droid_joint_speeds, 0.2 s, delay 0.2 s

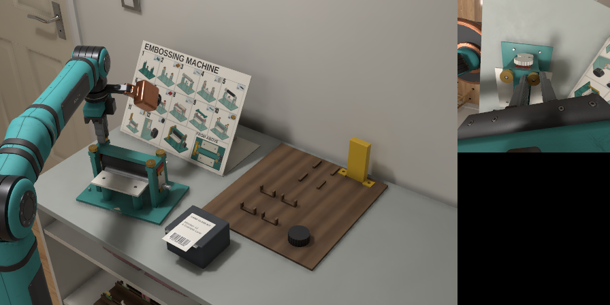R joints -9 -5 98 0 87 88, 604 87 165, 0 1 -100, 98 19 0, 23. Base. Camera -660 -690 1117, 77 26 -58, 29 -96 -3

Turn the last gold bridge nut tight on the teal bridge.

[0.00, -0.01, 0.01, 0.01, -0.03, 2.02, 1.00, 0.000, 0.000, 0.00]
